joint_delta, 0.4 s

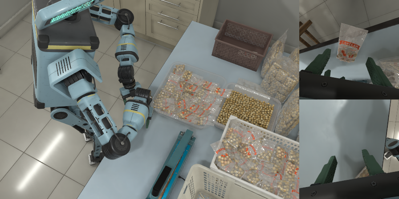R joints 42 64 -53 129 55 -101 -4, 284 -346 820, -13 -22 -97, -87 50 1, 57. L joints 90 -10 -110 93 -124 52 -146, 288 -216 820, 6 -44 -89, 99 14 0, 80. Torso joints 466. Camera 112 -1061 2179, 16 53 -84, 95 -30 0

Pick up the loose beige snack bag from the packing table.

R493506573456615465739510 L471467485434495476482498
